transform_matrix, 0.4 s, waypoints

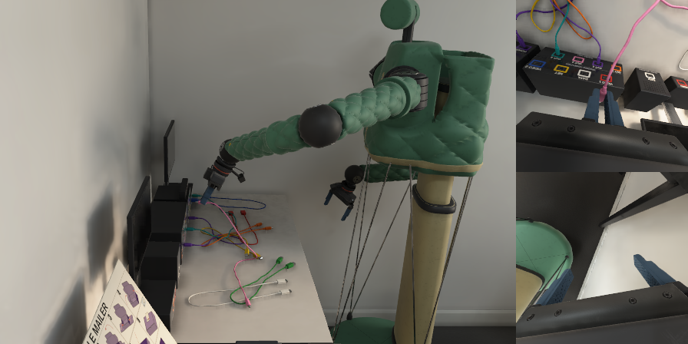R 247 -225 -5, 33 -15 -93, 68 -65 34, 110. L 759 351 222, 45 8 -89, -16 99 1, 11. Base. Camera 414 2043 889, 9 -95 -31, -99 -10 4
right matrix: 0.659 0.677 0.327 0.247 0.745 -0.650 -0.154 -0.225 0.108 0.345 -0.932 -0.005; gripper: 0.110
left matrix: -0.878 -0.163 0.450 0.759 -0.140 0.987 0.083 0.351 -0.457 0.010 -0.889 0.222; gripper: 0.011
base: 0.000 0.000 0.000

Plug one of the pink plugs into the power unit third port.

right matrix: 0.659 0.677 0.328 0.246 0.745 -0.650 -0.154 -0.225 0.109 0.345 -0.932 -0.005
left matrix: -0.889 -0.165 0.427 0.794 -0.145 0.986 0.080 0.265 -0.434 0.009 -0.901 0.115; gripper: 0.000
